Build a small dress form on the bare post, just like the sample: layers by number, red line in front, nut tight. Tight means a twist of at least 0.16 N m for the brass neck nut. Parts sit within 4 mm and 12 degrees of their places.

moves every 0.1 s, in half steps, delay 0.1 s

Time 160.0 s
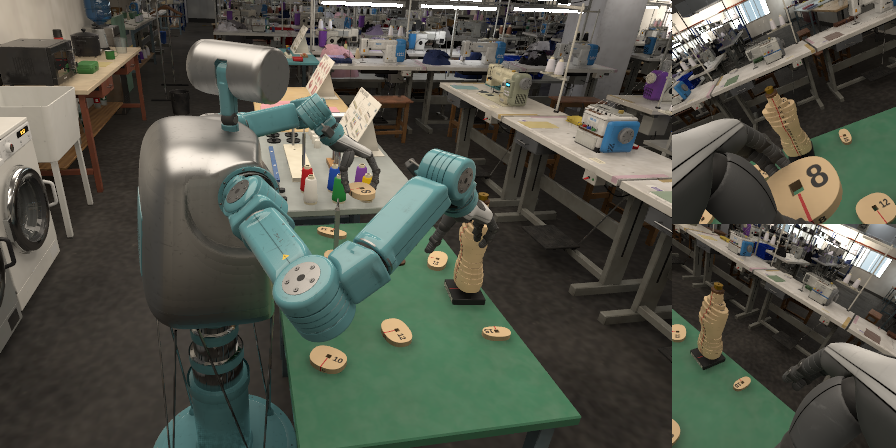C528 R558614452489595529593500536096t515489623i521603625m504604625e491602389 L518622537511595472407500463056t514488624i521417625m504418625e481595613

B493563467
B493563467
B494561468
B494556471
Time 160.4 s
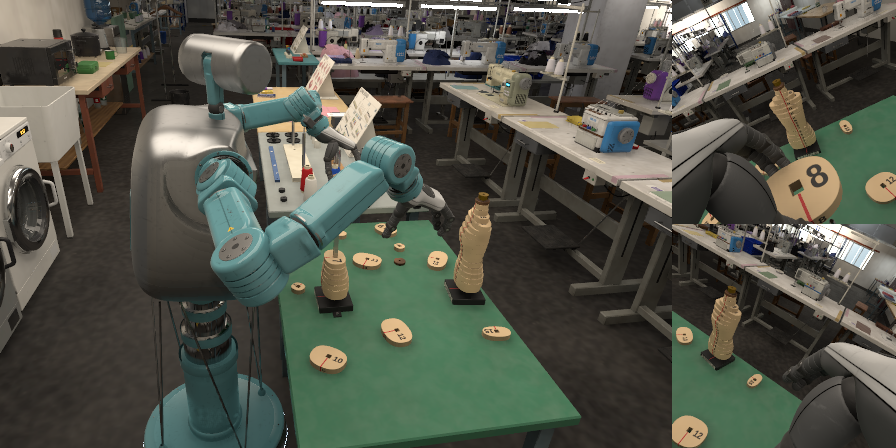C528 R539614464492595530596500527096t515489623i521603625m504604625e466602407 L508622553509595470404500472056t514488624i521417625m504418625e479595632

Lt504466492 B495549474
B495540479
B496529485
B498516492
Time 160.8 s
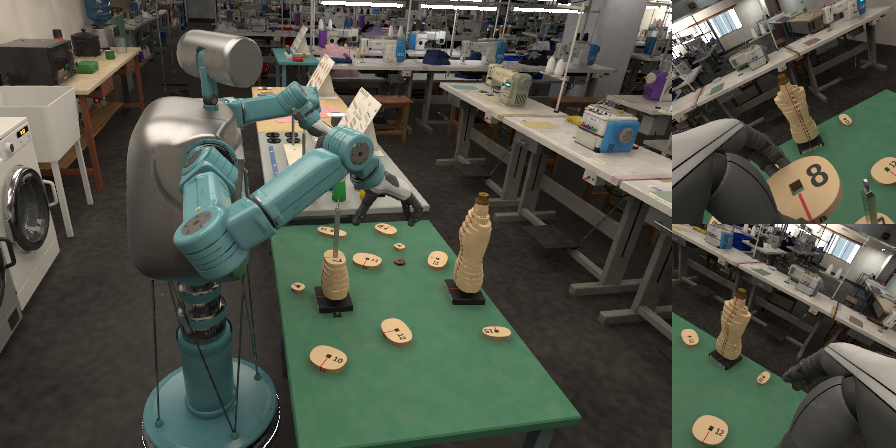C528 R528614474494595530598500520096t515489623i521603625m504604625e451602421 L502622564507595470402500479056t515488624i521417625m504418625e479595644

hold
hold
hold
hold
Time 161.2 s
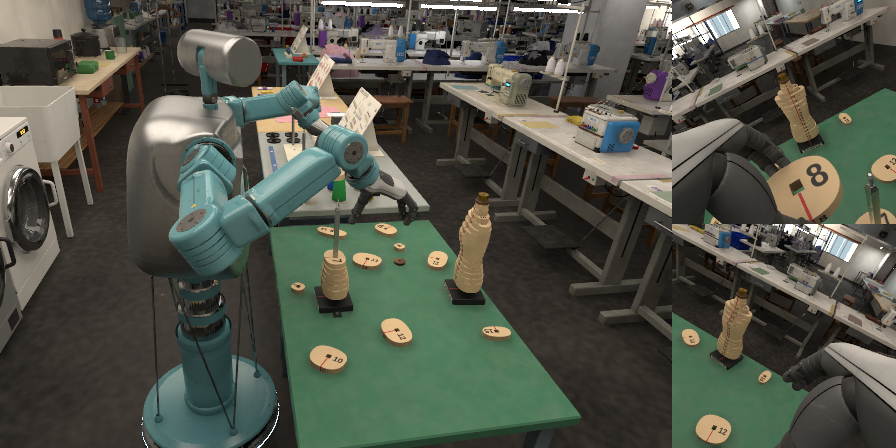C528 R527614473494595530598500520096t515489623i521603625m504604625e450602422 L502622564506595470402500479056t515488624i521417625m504418625e479595645

hold
hold
hold
L501508494
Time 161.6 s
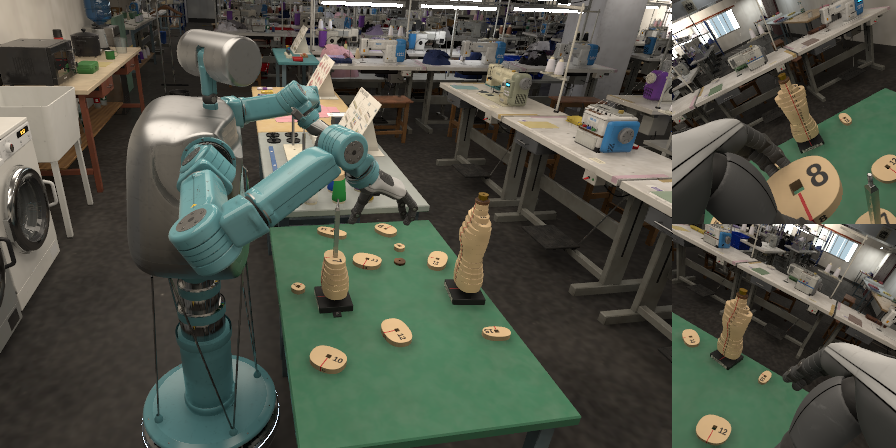C528 R527614474494595530598500520096t515489623i521603625m504604625e450602422 L502622564506595470402500479056t515488624i521417625m504418625e479595645

L502518488500502500500
L502524484500504500500
L502522486
L501514492
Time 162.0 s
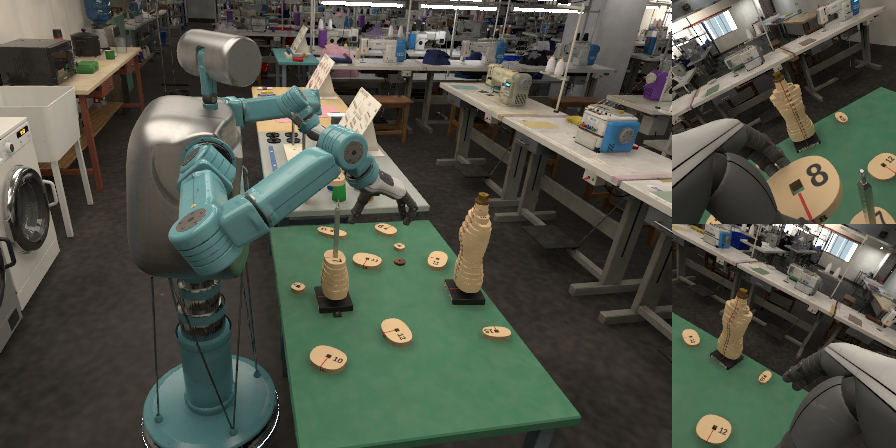C528 R527614474494595530598500520096t515489623i521603625m504604625e450602422 L502626562506595470402500481056t515488624i521417625m504418625e480597643

hold
hold
hold
L505500474
L511500447500502500500e516478454
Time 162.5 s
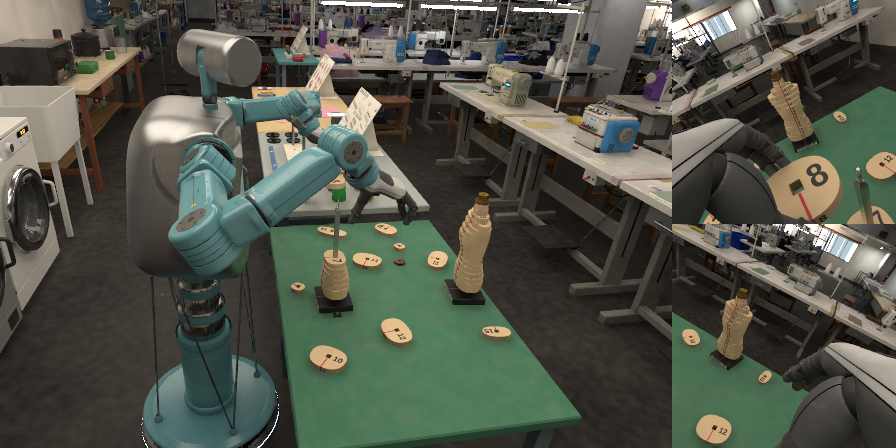C528 R527614474494595530598500520096t515489623i521603625m504604625e450602422 L503627561506595470402500481056t515488624i521417625m504418625e480598641

L512500433e515464441
L512500435e513472443
L509504449
L506508467
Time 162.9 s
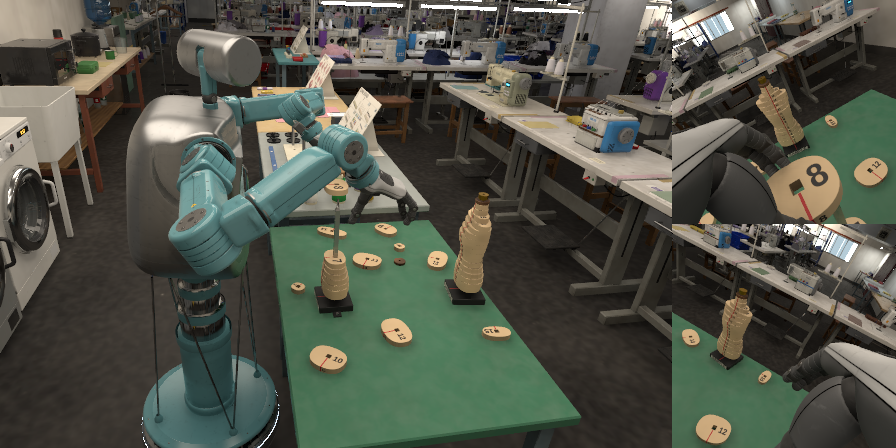C528 R527614474494595530598500520096t515489623i521603625m504604625e450602422 L505627548505595470402500482056t515488624i521417625m504418625e483593629

L504512482
L503516490
L501524496
L500532500
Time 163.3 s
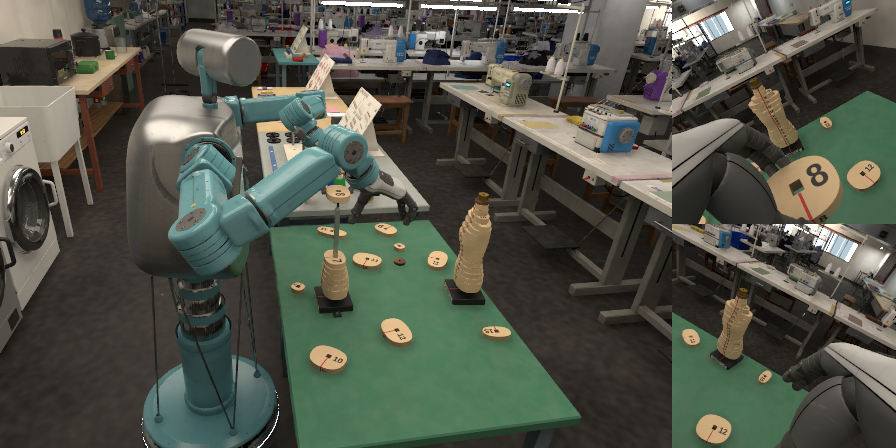C528 R527614474494595530598500520096t515489623i521603625m504604625e450602422 L506630544506595470402500482056t515488624i521417625m504418625e484595627

L500536500
L500538500
L500538500
L500540502
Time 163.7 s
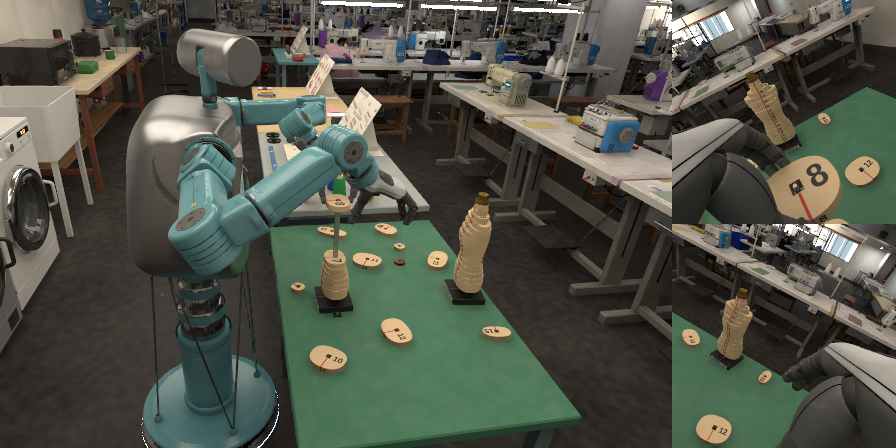C528 R527614474494595530598500520096t515489623i521603625m504604625e450602422 L506638544506595470402500482056t515488624i521417625m504418625e484600627

L500552500e500524502
L500568500e500536502
L500586500e498558502
L500600500
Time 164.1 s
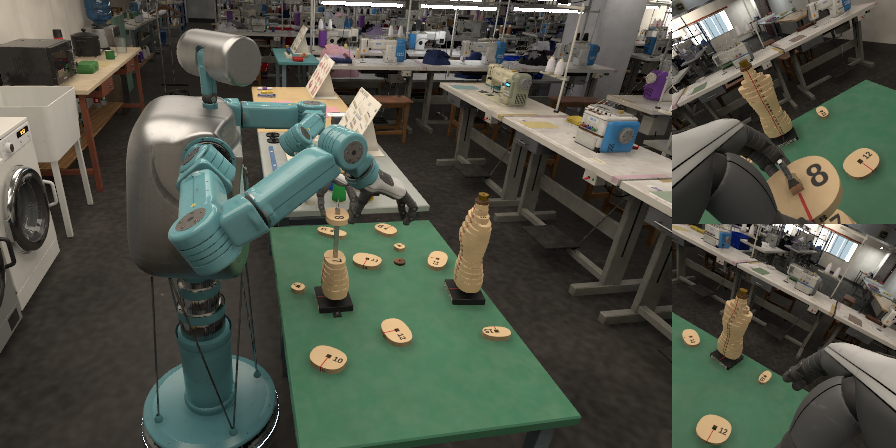C528 R527614474494595530598500520096t515489623i521603625m504604625e450602422 L506650544506595470402500482056t515488624i521417625m504418625e484608628

L500600500
L498592500
L498570500
L500546502e494520499
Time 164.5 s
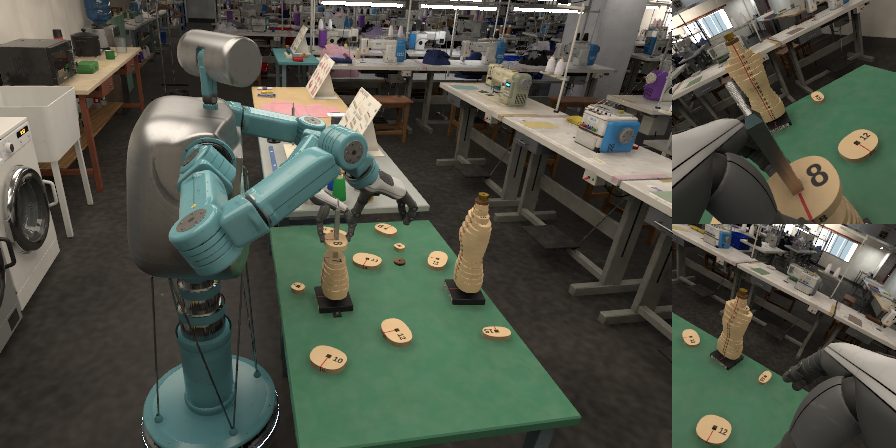C528 R527614474494595530598500520096t515489623i521603625m504604625e451602422 L506670544506595470402500482056t515488624i521417625m504418625e482620627

L500526500
L500516500
L500512500t502466493
L500508500
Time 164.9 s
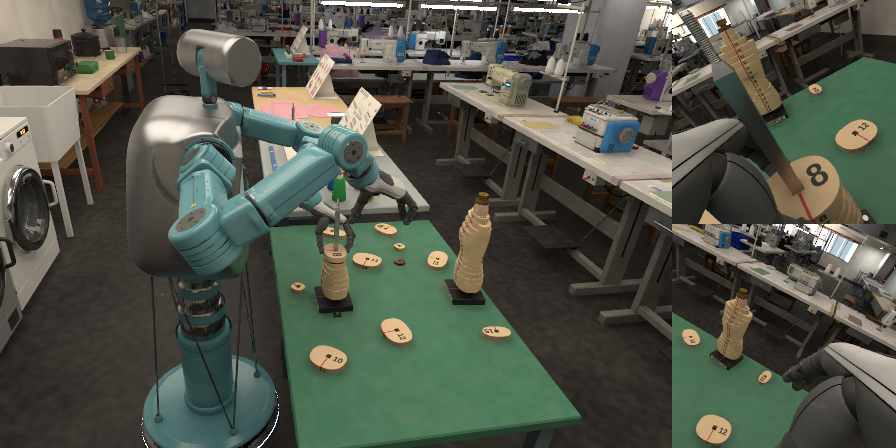C528 R527614474494595530598500520096t515489623i521603625m504604625e450602422 L506675544506595470402500482056t515488624i521417625m504418625e482621627

L500504500
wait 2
Lt500482498i500511499m500506499
Lt500499500i500500501m500501500
Lt500501500i500499500m500499500
Lt500501500i500498500m500498500
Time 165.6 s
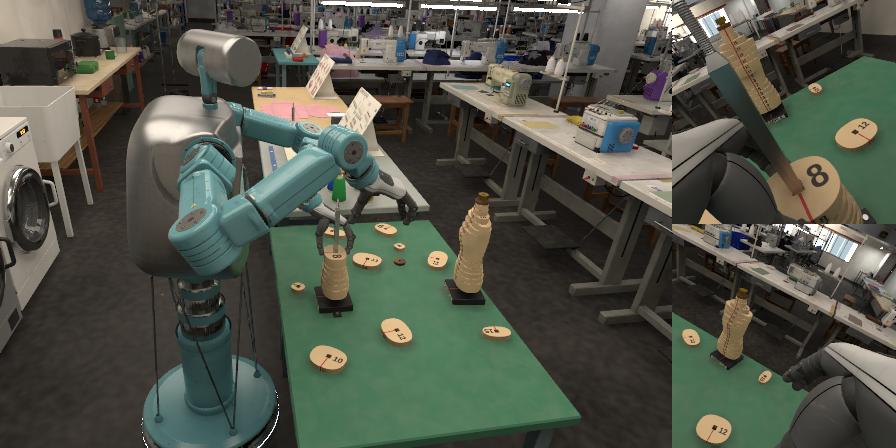C528 R527614474494595530598500520096t515489623i521603625m504604625e450602422 L506676544506595470402500482059t515491625i521415626m504416625e482622627

Lt500501500i500498500m500498500
Lt500502500i500498500m500497500
Lt500510499i500492500m500492500
Lt500512499i500489499m500488500
Lt500509500i500492500m500492500
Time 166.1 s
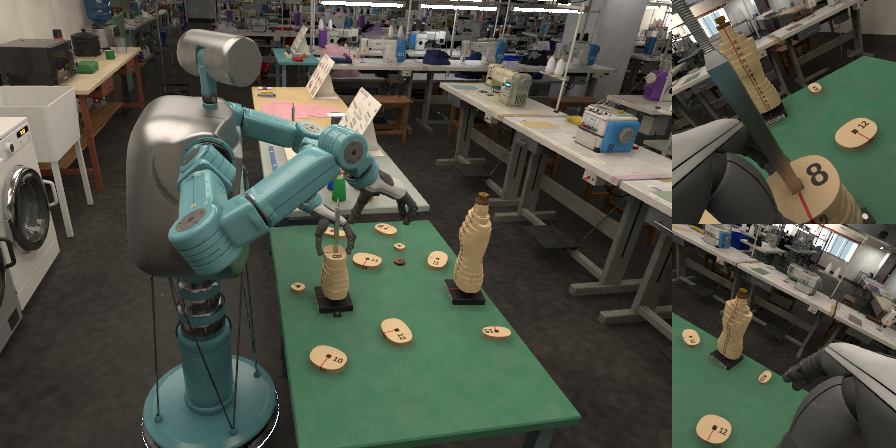C528 R527614474494595530598500520096t515489623i521603625m504604625e450602422 L506676544506595470402500482075t515498624i521407626m504408625e482622627

Lt500503500i500498500m500497500
hold
hold
L499490508t500503500i500497500m500497500
L496474520
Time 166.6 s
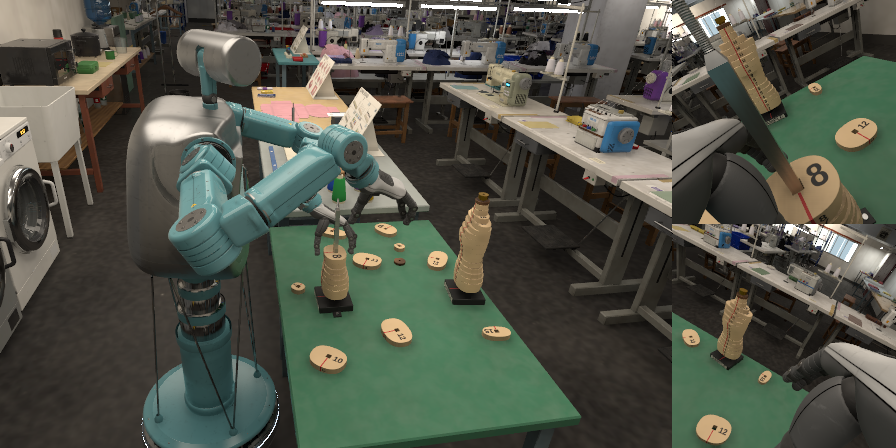C528 R527614474494595530598500520096t515489623i521603625m504604625e450602422 L506676545506595470402500482082t515502624i521405626m504405625e482621628

L493460537
L492456560500498500500e493468558
L500462583500494500500e483468574
L510474596500490500500e473474585
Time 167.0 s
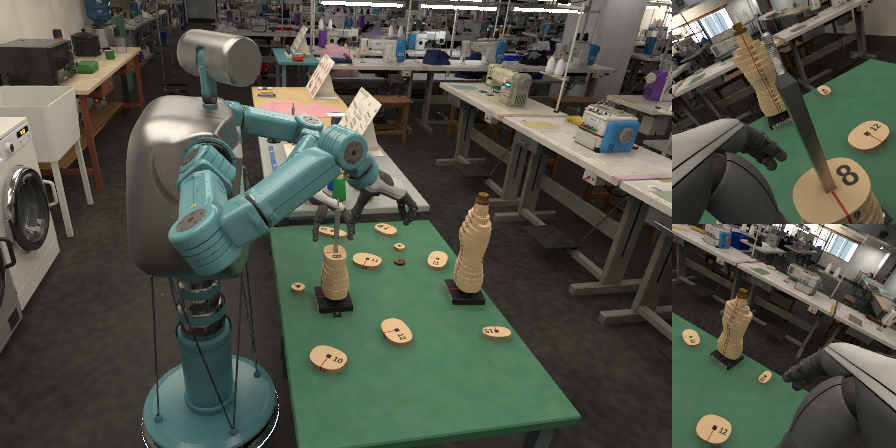C528 R527614474494595530598500520096t515489623i521603625m504604625e450602422 L505667556507595469402500480087t515505624i521402625m504402625e480616639

L523490604500486502500e463482588
L533500603500486502500e457486583
L538508602502486500500e454490577
L542514600502486500500e453494569
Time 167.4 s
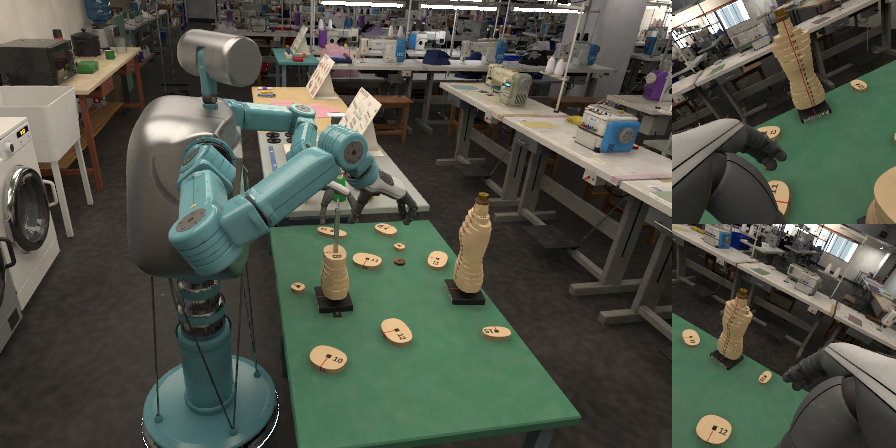C528 R527614474494595530598500520096t515489623i521603625m504604625e450602422 L511667578509595470405500470087t515505624i521402625m504402625e471613657

L544518598500486500500e452496560
L546522597500486500500e453498553
L548524597500486500500e459500541
L548526595500486500500e461502535
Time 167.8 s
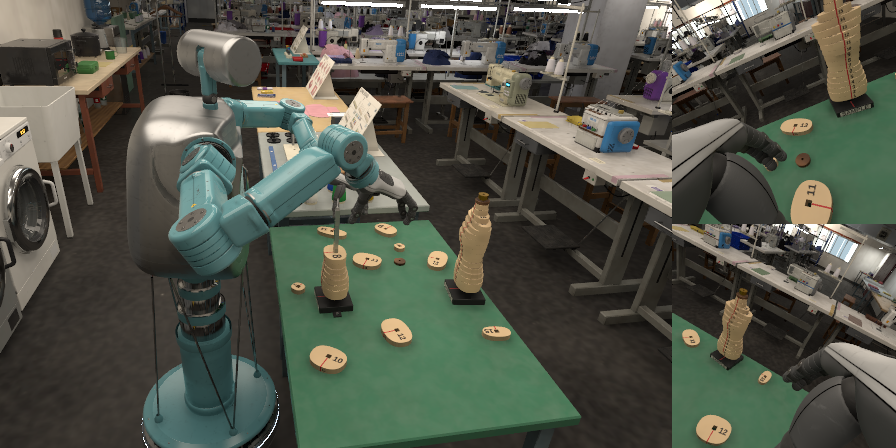C528 R527614474494595530598500520096t515489623i521603625m504604625e450602422 L521671598512595471408499461087t515505624i521402625m504402625e462612668

L549530593500486500500e468504528
L549530593500486498500e473504521
L549532593500486498500
L551534591502486500500
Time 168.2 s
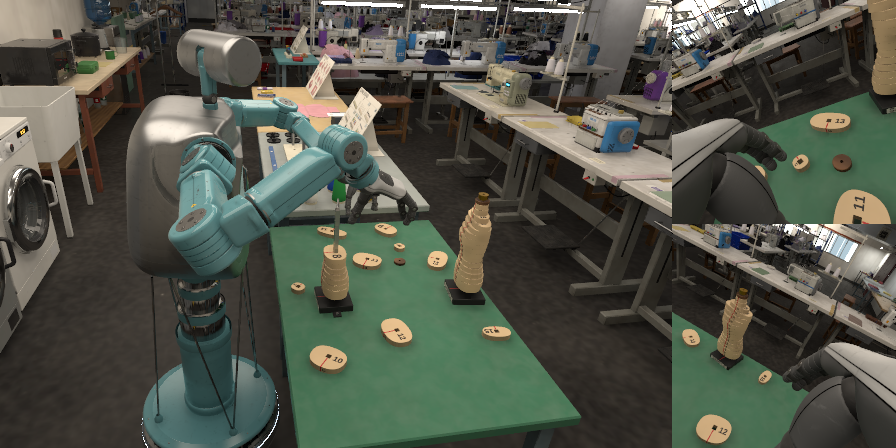C528 R527614474494595530598500520096t515489623i521603625m504604625e450602422 L531677618515595472412500452087t515505624i521402625m504402625e456613673

L551538589502486500500
L549540589500486498500
L549542589500486498500
L548546585500486500500e512514487
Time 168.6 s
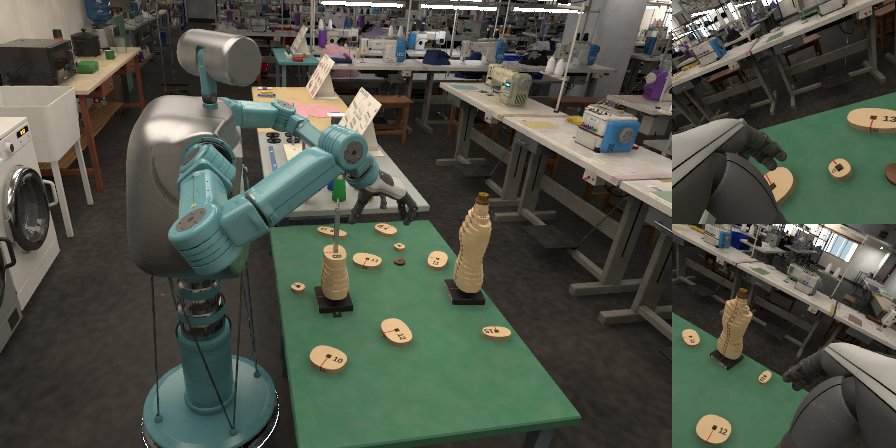C528 R527614474494595530598500520096t515489623i521603625m504604625e450602422 L542686636517595474417500444087t515505624i521402625m504402625e455616673

L548550581500486500500e521516480
L547556576500486498500e523524475
L538562565500486498500
L530562552502488498500
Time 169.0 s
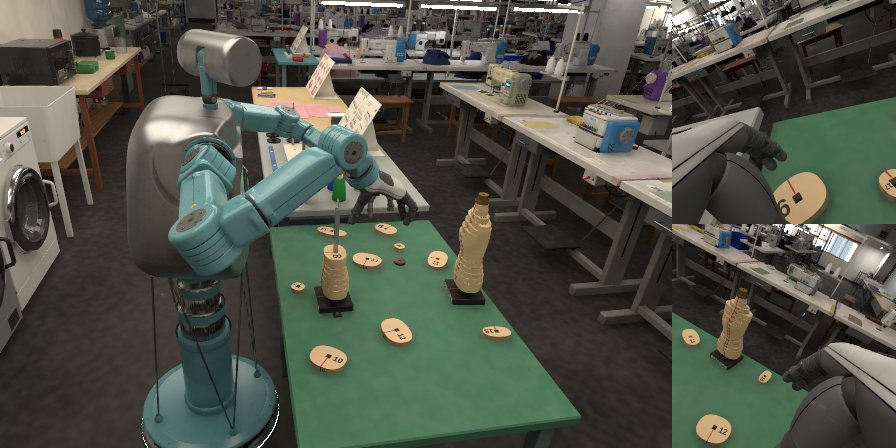C528 R527614474494595530598500520096t515489623i521603625m504604625e450602422 L552697652519595476423499436087t515505624i521402625m504402625e459621668

L520558535502490498500
L514550518500492500500
L507534505500494500500
L502516500
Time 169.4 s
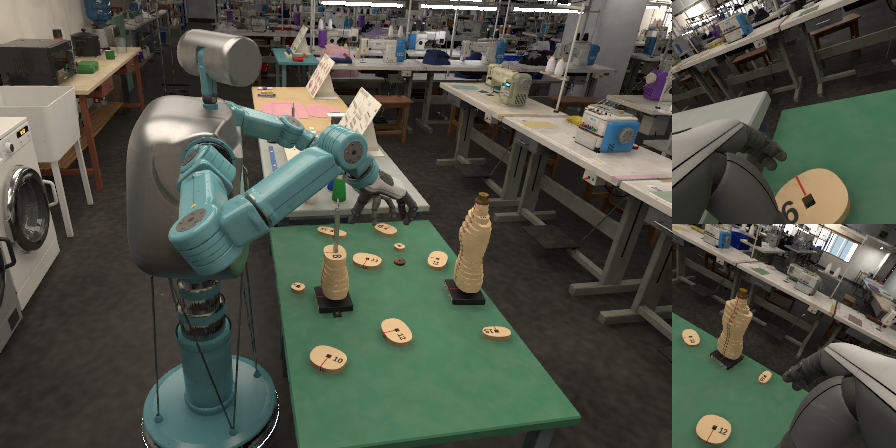C528 R527614474494595530598500520096t515489623i521603625m504604625e450602422 L555707657521595477427499432087t515505624i521402625m504402625e463628662

hold
hold
hold
L506510503500502500500
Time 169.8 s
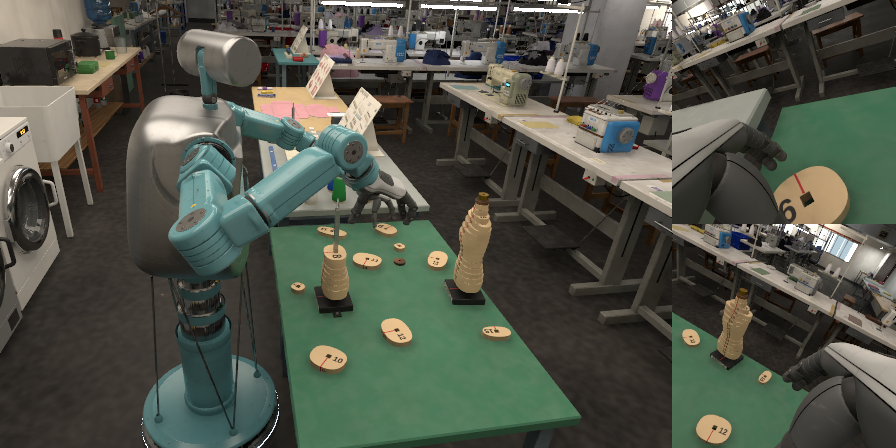C528 R527614474494595530598500520096t515489623i521603625m504604625e450602422 L555708657521595477427500431087t515505624i521402625m504402625e463628661

L510520503500504500500
L508528503
L504530501t500496500i500502500m500503500
L500528500t500494500i500505500m500505500
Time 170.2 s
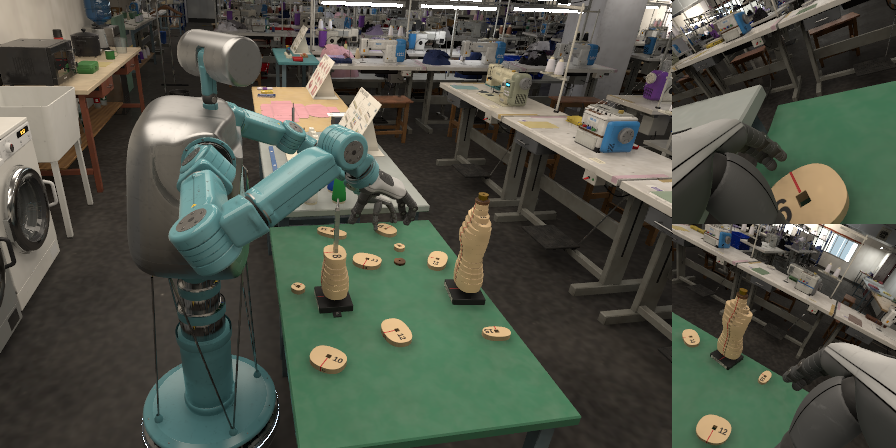C528 R527614474494595530598500520096t515489623i521603625m504604625e450602422 L556713658520595477426499433086t515504624i521402626m504402625e464631657

L500520500m500505500
Lt500498500i499500500m500501500
Lt500494500i500503500m500502500
Lt500499500i500502500
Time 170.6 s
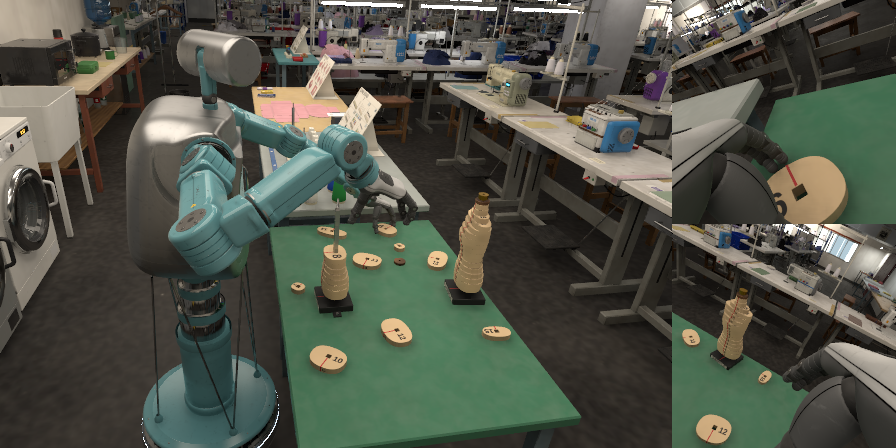C528 R527614474494595530598500520096t515489623i521603625m504604625e450602422 L556715658521595477426500433077t515498624i521406626m504407625e465633655

Lt500497500i500502500m500503501
Lt500494500i500504500m500506501
L498504498t500494500i500504500
Lt500495500i500504500m500505500
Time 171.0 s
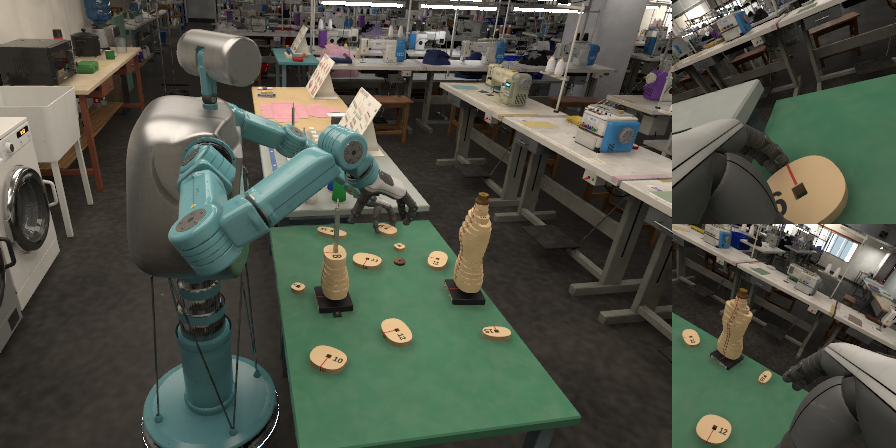C528 R527614474494595530598500520096t515489623i521603625m504604625e450602422 L556715658521595478426500433067t515493624i521411626m504410625e465633655

Lt500495500i500504500m500505500
Lt500501500i500499500
Lt500501500i500499500m500505500
Lm499505500
hold
Lt500493500i500504500m499502500
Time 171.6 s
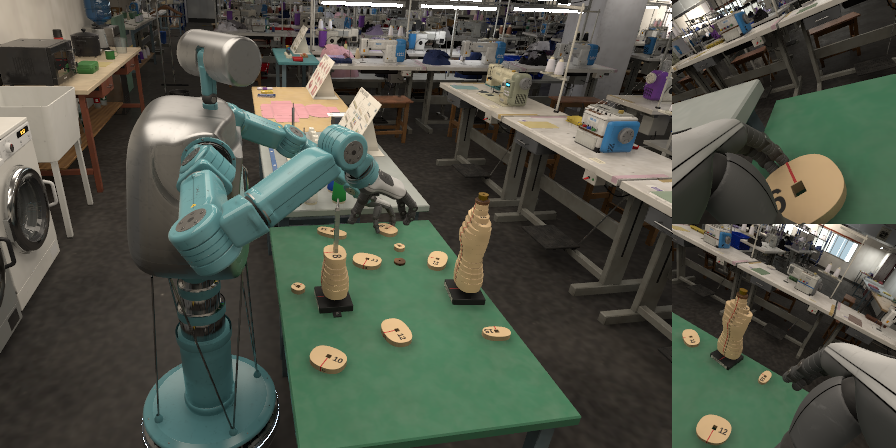C528 R527614474494595530598500520096t515489623i521603625m504604625e450602422 L556715658521595478426500433066t515493624i521411625m504413625e465633655

L498504498t501480499i500512500m500505500
Lt502468495i500520499m500510499
Lt502467494i499521499m500512499
Lt502467493i499523498m500514498
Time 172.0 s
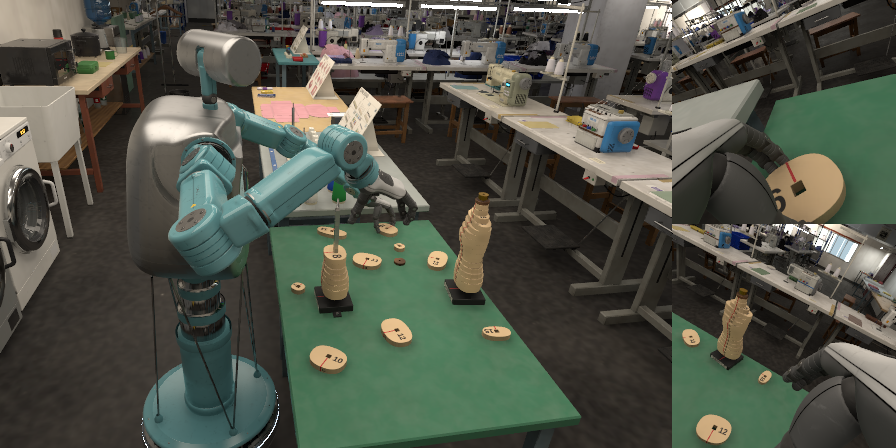C528 R527614474494595530598500520096t515489623i521603625m504604625e450602422 L556715658521595478426500433061t515489624i521412626m504413625e465633655

hold
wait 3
L498480498
L498458498500502500500e494466531
L498440498500512500500
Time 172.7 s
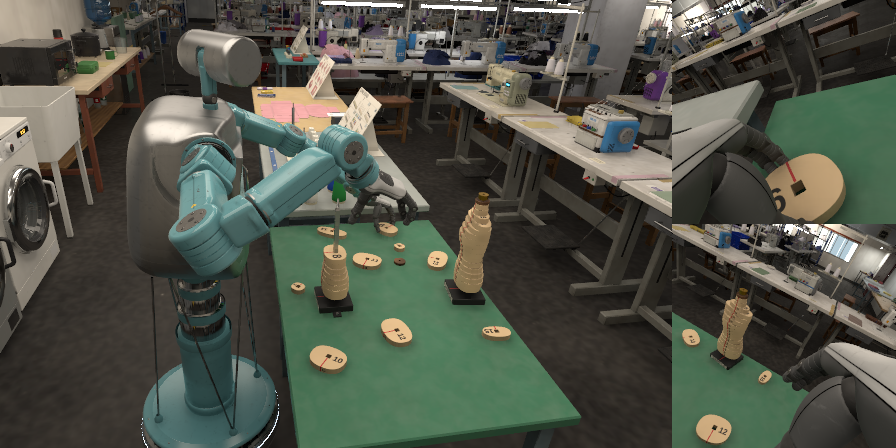C528 R527614474494595530598500520096t515489623i521603625m504604625e450602422 L556711658521595477426500433060t515489624i521412626m504413625e464630658

L495440495498526500500
L491442491498534502500
L488444484500538500500
L485446478500540500500
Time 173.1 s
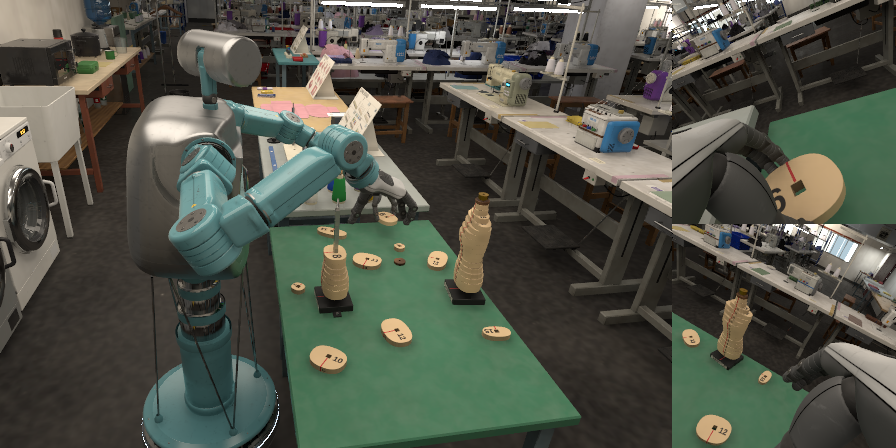C528 R527614474494595530598500520096t515489623i521603625m504604625e450602422 L554699656515595474413500451060t515489624i521412626m504413625e461621666

L483450474498540500500
L481452471498540502500
L478454469500540502500
L476456467500540500500
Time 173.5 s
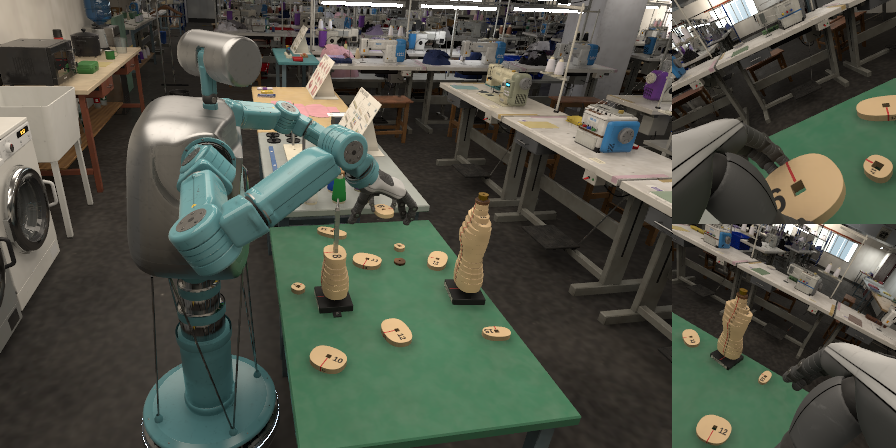C528 R527614474494595530598500520096t515489623i521603625m504604625e450602422 L550689650507595470403500477060t515489624i521412626m504413625e457615672

L476458465500540500500
L476460465500540500500
L476460463498540500500
L477462461498538502500
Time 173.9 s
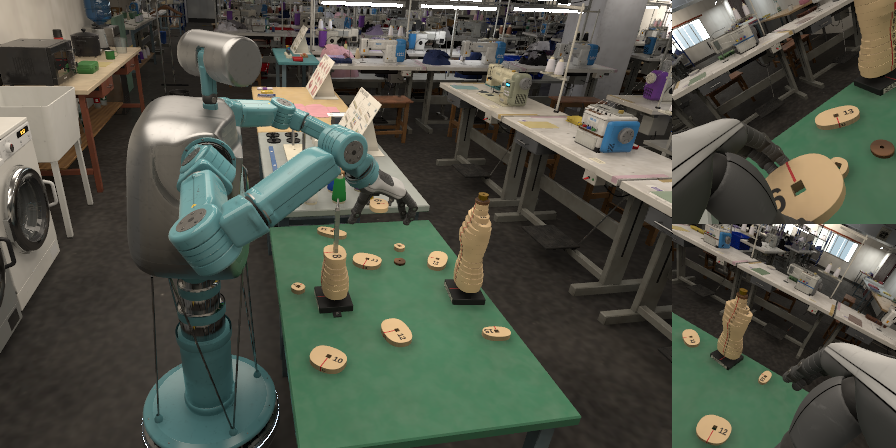C528 R527614474494595530598500520096t515489623i521603625m504604625e450602422 L545681643499595469400501506060t515489624i521412626m504413625e454613674

L475464461500538502500e500490502
L475466461500540500500e502490500
L475466461500540500500
L475466459500540500500
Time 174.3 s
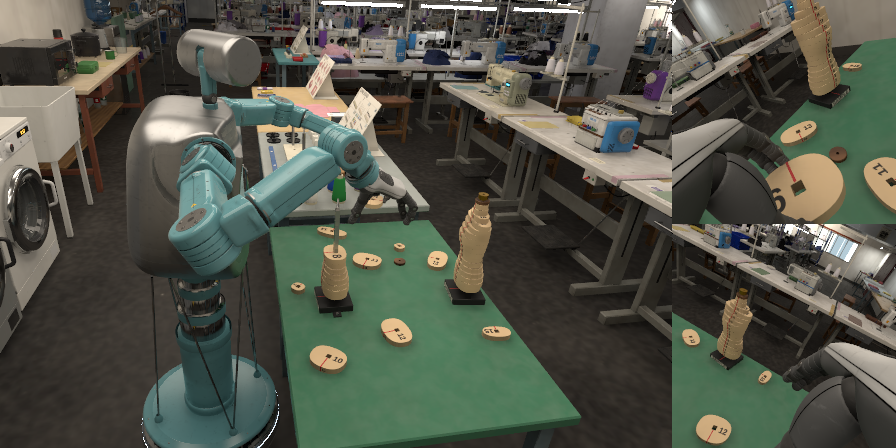C528 R527614474494595530598500520096t515489623i521603625m504604625e450602422 L539673634490595471406500533060t515489624i521412626m504413625e454612675

L475466459500540500500
L475468457498538502500
L475470457498538502500
L476470455500538500500
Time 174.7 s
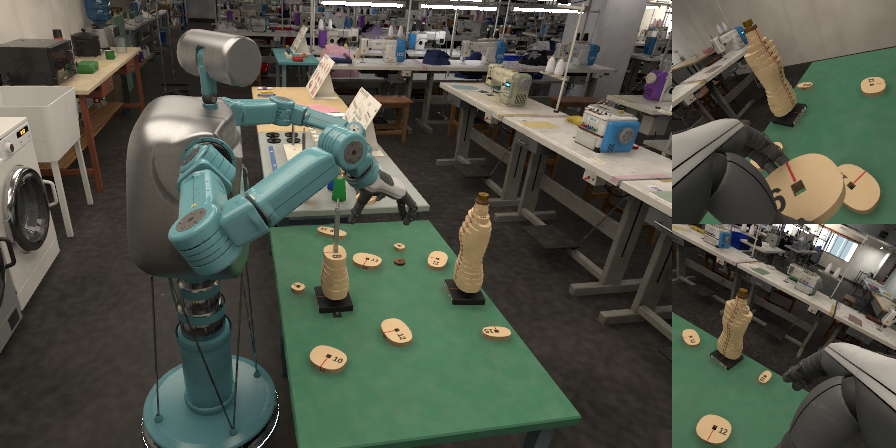C528 R527614474494595530598500520096t515489623i521603625m504604625e450602422 L533667626482595475419500558060t515489624i521412626m504413625e456611673

L473470456500540500500
L474470454500540502500
L474472454500538502500e522488483
L476472455500538500500e525486481
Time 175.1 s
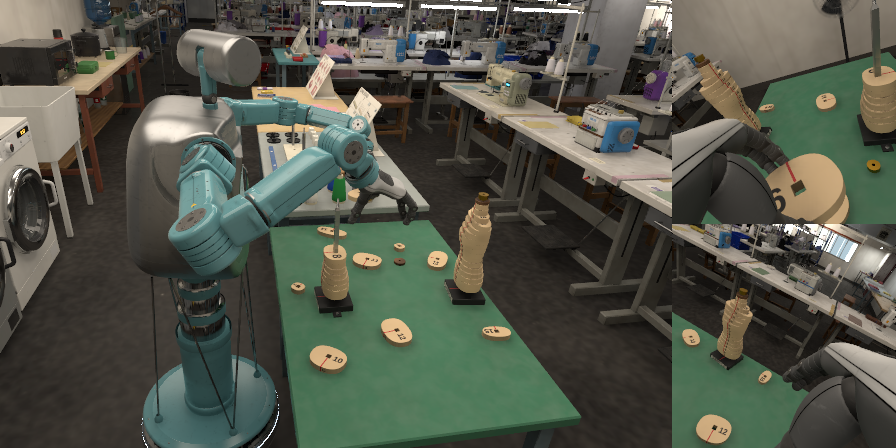C528 R527614474494595530598500520096t515489623i521603625m504604625e450602422 L527661617476595481438500579060t515489624i521412626m504413625e460610670

L476472455500538500500e525488479
L474472452500538500500
L474472452500540502500
L474472452500540502500
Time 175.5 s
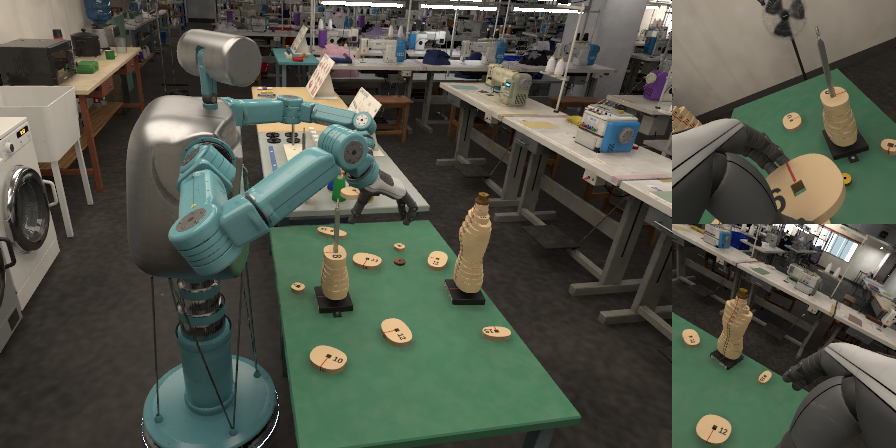C528 R527614474494595530598500520096t515489623i521603625m504604625e450602422 L522655607472595489463500593060t515489624i521412626m504413625e465608666

L476474453500538500500
L474474452500538500500
L474472450500538500500
L476472451500538502500e529484461
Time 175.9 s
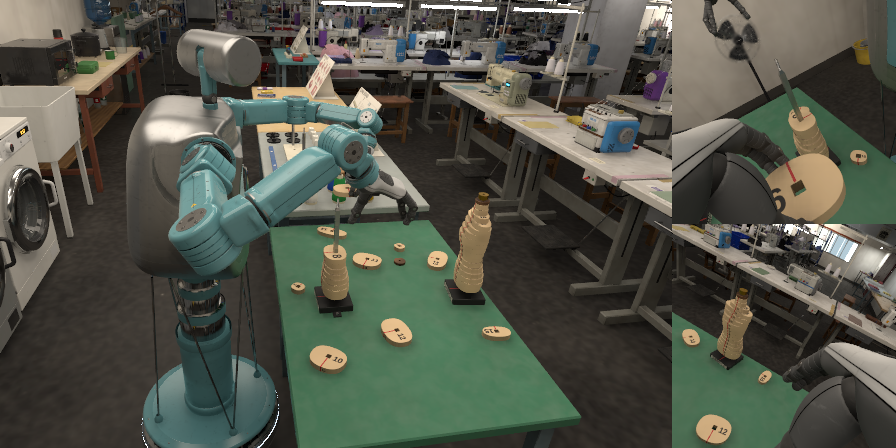C528 R527614474494595530598500520096t515489623i521603625m504604625e450602422 L516649597470595497490499599060t515489624i521412626m504413625e471606659

L476472453500538502500e530482457
L476474453500540502500e526486457
L474472452498540500500e528488453
L474472452500538500500t501467493m501514498e526488453
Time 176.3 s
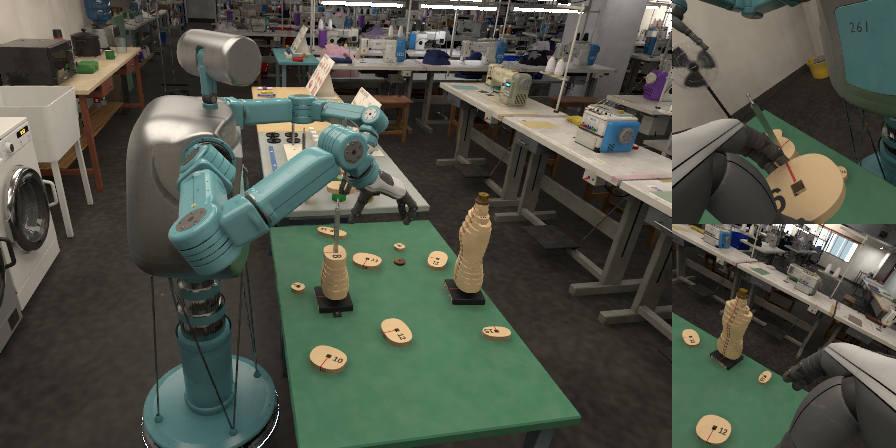C528 R527614474494595530598500520096t515489623i521603625m504604625e450602422 L511644588470595506518500598060t515489624i521412626m504413625e476603650

L476470453500538500500e525484449
L476470453500538502500
L476470453500538500500
L476470453500538500500
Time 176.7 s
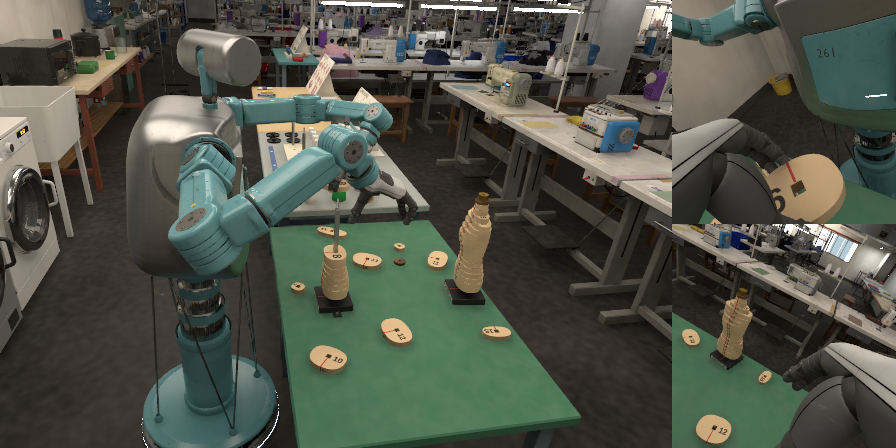C528 R527614474494595530598500520096t515489623i521603625m504604625e450602422 L506637578472595514544500590060t514489624i521413626m504413625e481600639

L476468455500540500500
L476466455500540500500
L477466457500538500500
L481468461500532500500
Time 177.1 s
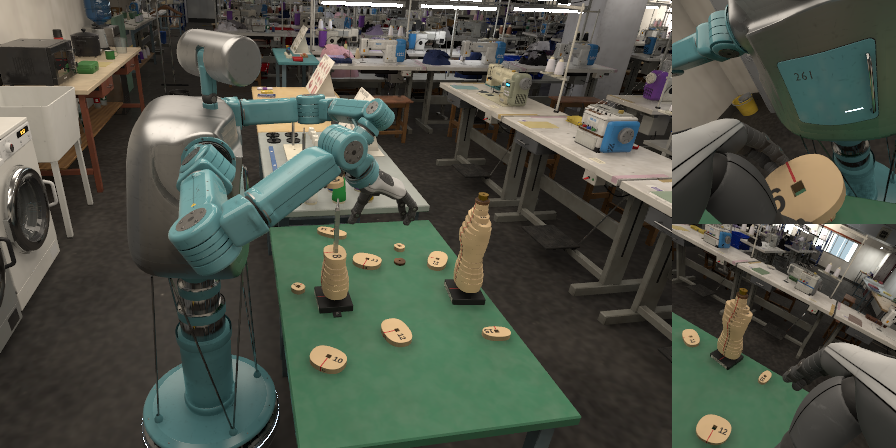C528 R527614474494595530598500520096t515489623i521603625m504604625e450602422 L501630569478595521568500573060t514489624i521413626m504413625e484596626

L484474470500526500500e504476454
L490484483500516500500
hold
hold
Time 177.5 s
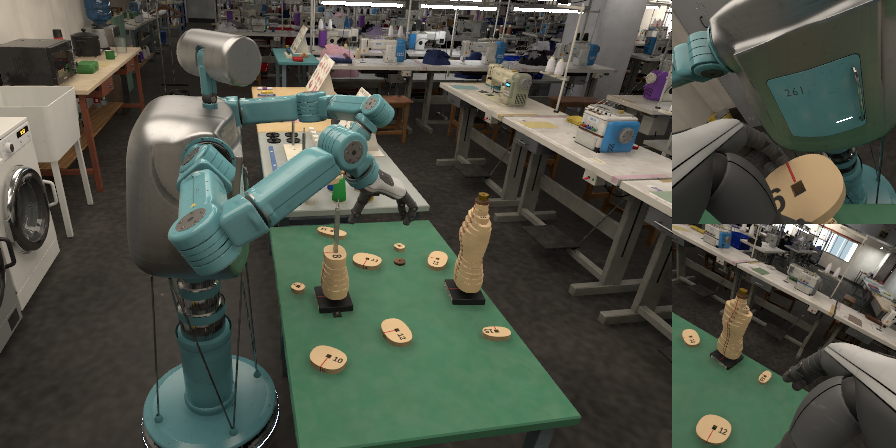C528 R527614474494595530598500520096t515489623i521603625m504604625e450602422 L499627565481595524577500564060t514489624i521413626m504413625e485593619

hold
B501500497
Lt503467493 B504501486
B507502471
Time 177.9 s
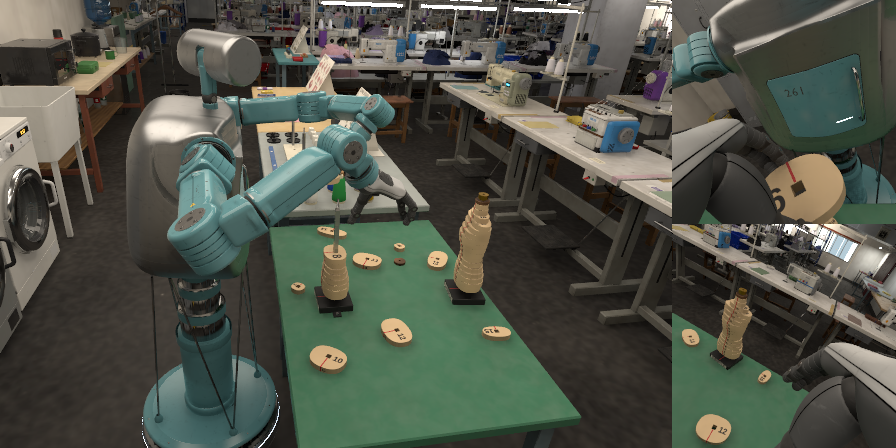C528 R526614472494595530598500518096t515489623i521603625m504604625e449602422 L500627564481595524578500563060t514489624i521413626m504413625e487593618

B511503456
B514503444
B516504435
L500500500 B518504430
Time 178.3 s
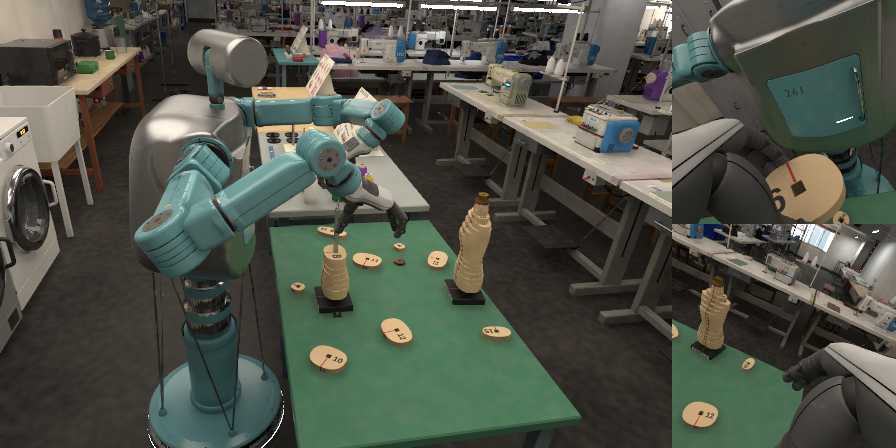C528 R518614456499595531600500502096t515489623i521603625m504604625e433602419 L506627551485595527587500550060t514489624i521413626m504413625e502593607

B518504429
B517504431
B516504436
L498500500 B514504445
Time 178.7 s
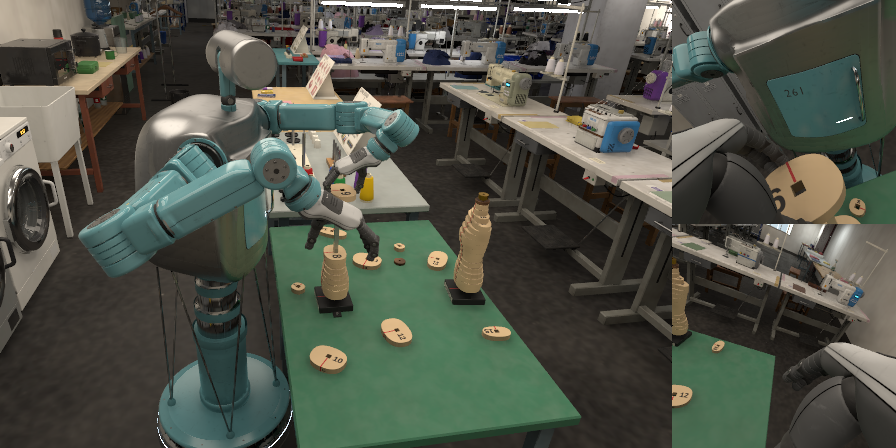C528 R502614438506595530598500481096t515489623i521603625m504604625e412602419 L511627533491595529595500531060t514489624i521413626m504413625e518593588

B511503456
B507502470
Lt504467493i498523497 B503501486
hold
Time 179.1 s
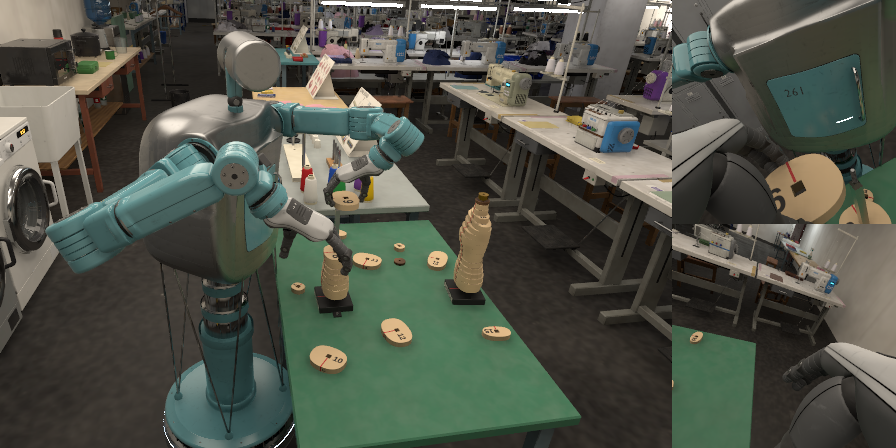C528 R494614430509595530596500472096t515489623i521603625m504604625e402602420 L512627524494595530598500521060t515489624i521413626m504413625e525593579

hold
hold
hold
hold
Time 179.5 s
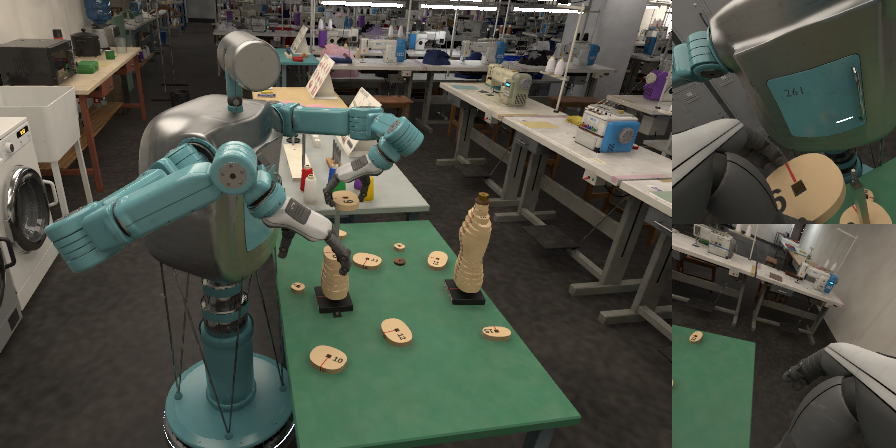C528 R494614430509595530596500472096t515489623i521603625m504604625e402602420 L512627524494595530598500522060t516489625i520413625m504414625e524593579

hold
L493500523500502500500
L486502547500504500500
L484502561500504500500
L487502559500506502500t501467493
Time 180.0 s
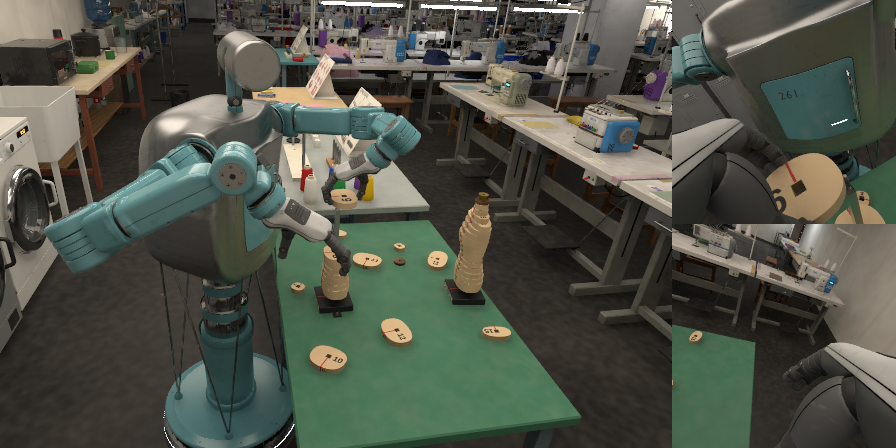C528 R494614431509595530596500472096t515489623i521603625m504604625e402602420 L510627531494595530598499520060t516489625i520413625m504414625e528594587

L488502545
L490506531
L494510517e504500517
L499516508
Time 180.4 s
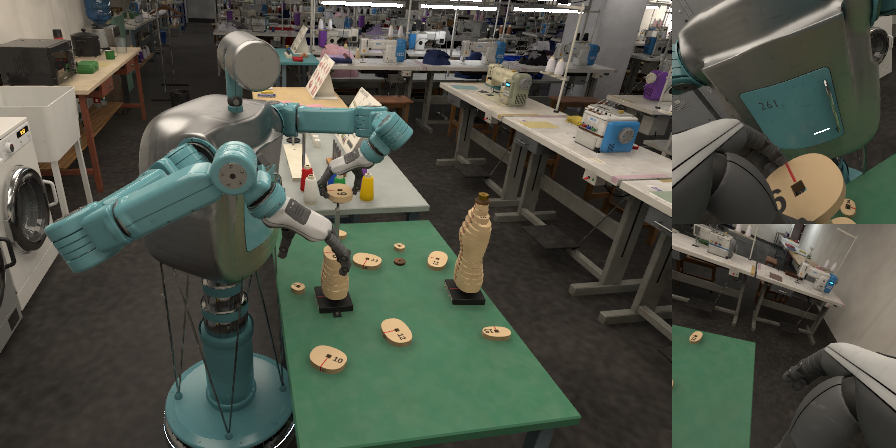C528 R494614431509595530596500472096t515489623i521603625m504604625e402602420 L507628539495595530598500517060t516489625i520413625m504414625e529596595

L500524502t500466493i500522498
L500534500
L500538500
L500538500
